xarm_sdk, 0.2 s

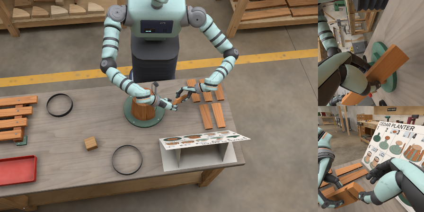R 562 83 1002, -48 51 -71, 72 69 0, 29, tips 13 18 105, 18 60 106, 4 60 105. L 502 138 923, 56 -48 -68, 62 78 -5, 11, tips 13 -29 103, 18 -53 105, 4 -54 105. Base. Camera 1271 -78 2381, -45 5 -89, 3 100 4
right.set_servo_cartesian([562.2, 82.7, 1002.0, 179.6, -44.4, 134.0])
right.set_gripper_position(307)
right.move_thumb(12.9, 18.4, 104.6)
right.move_index(17.9, 60.5, 105.6)
right.move_middle(3.9, 59.8, 105.0)
left.set_servo_cartesian([501.8, 137.6, 922.6, -176.1, 47.3, 144.6])
left.set_gripper_position(121)
left.move_thumb(12.9, -29.5, 103.5)
left.move_index(17.8, -52.9, 104.9)
left.move_middle(4.1, -54.2, 105.1)
base.move(0.0, 0.0, 0.0)

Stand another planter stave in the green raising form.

right.set_servo_cartesian([554.4, 92.0, 987.6, 179.5, -45.9, 134.6])
right.set_gripper_position(301)
right.move_thumb(13.3, 18.6, 103.8)
right.move_index(17.8, 60.6, 105.6)
right.move_middle(3.9, 59.0, 105.0)
left.set_servo_cartesian([501.8, 137.7, 922.7, -176.2, 47.2, 144.6])
left.set_gripper_position(0)
left.move_thumb(13.9, -41.5, 99.4)
left.move_index(17.2, -43.6, 101.9)
left.move_middle(3.4, -49.7, 103.7)
base.move(-0.1, 0.1, 0.0)
